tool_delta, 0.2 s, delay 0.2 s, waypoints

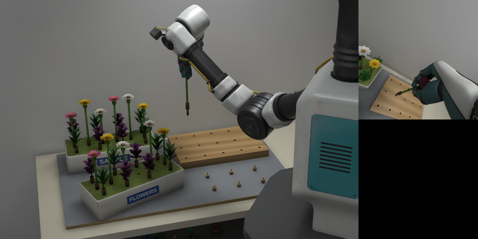R 7 689 1636, 6 100 2, -15 -1 99, 0, tips 15 40 123, 24 53 125, 5 50 123, -10 42 56, -22 42 51. Base. Camera 989, -1 46 89, 100 2 0

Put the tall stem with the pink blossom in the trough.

R569452441498501476500t501508497i499496499m500500499r500500500l501499501 B500500500
